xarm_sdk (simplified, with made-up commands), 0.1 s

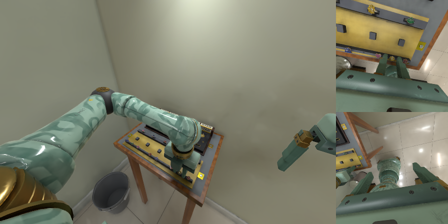R 418 -145 214, 0 0 -100, 0 -100 0, 110. L 391 133 12, 0 0 -100, -1 -100 0, 26. Base. Head 32 34. Camera 172 48 436, 70 45 -55, 54 -84 0
right.set_servo_cartesian([417.6, -145.2, 214.4, 180.0, 0.1, 0.0])
right.set_gripper_position(850)
left.set_servo_cartesian([390.8, 133.4, 11.8, -180.0, 0.2, -0.4])
left.set_gripper_position(197)
base.move(0.0, 0.0, 0.0)
head.move(32.4, 33.5)

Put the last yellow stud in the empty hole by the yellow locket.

right.set_servo_cartesian([417.5, -145.1, 214.4, 180.0, 0.0, 0.0])
left.set_servo_cartesian([391.5, 132.9, 11.7, -180.0, 0.1, -0.4])
left.set_gripper_position(73)
